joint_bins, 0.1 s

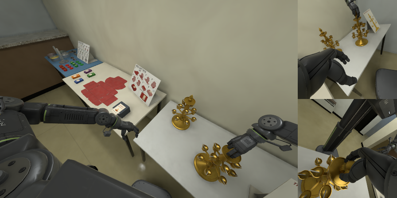R joints 89 63 -116 89 126 -78 -120, 405 -324 1044, 0 0 -100, -68 73 0, 34, tips 12 16 104, 20 63 105, 6 62 105, -8 34 55, -18 32 50. L joints 79 79 -118 126 95 -25 -14, 323 198 1024, -26 -22 -94, -64 77 0, 50, tips 13 -8 105, 20 -70 105, 5 -71 105, -8 -34 55, -18 -33 50. Torso joints 909. Base. Camera 129 25 1581, 66 22 -72, 32 -95 0

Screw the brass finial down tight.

128 128 128 128 128 128 128 79 128 129 128 128 127 128 128 126 128 128 128 128 128 128 128 128 128 128 128 128 128 128 158 128 128 128 128 128 128 128 128 128 128 128 128 128 128 128 128 128 128 128
